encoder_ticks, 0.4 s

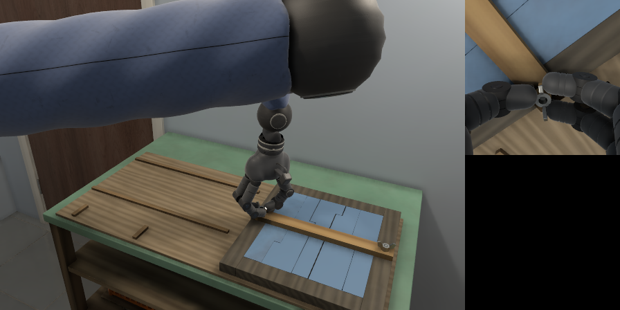R joints 104 46 -121 101 -67 9 -15, 761 -326 56, -3 5 -100, -93 36 4, 6, tips 0 -17 158, 15 9 159, -15 15 161. Torso joints 640. Base. Camera 133 -842 648, 63 62 -47, 71 -70 1
3237,2569,674,3194,1285,2148,1877,6,0,-17,158,15,9,159,-15,15,161,640,0,0,2048

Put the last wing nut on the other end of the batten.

3239,2566,673,3194,1279,2148,1882,20,0,-26,159,15,20,159,-15,23,161,640,0,0,2048
